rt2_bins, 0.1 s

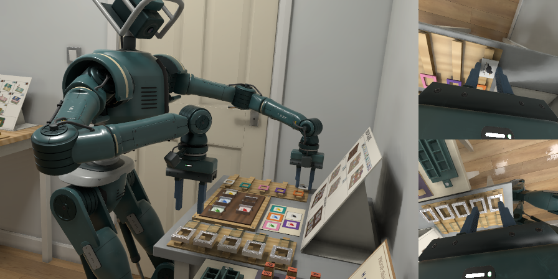R 354 -296 910, 0 -1 -100, -100 -1 0, 43. L 586 262 826, -1 1 -100, 100 -1 -1, 33. Base. Camera 648 -1158 1282, -28 93 -22, 95 30 6

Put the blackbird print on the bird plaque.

0 128 128 128 128 128 128 155 128 128 134 128 128 128 192 128 128 128
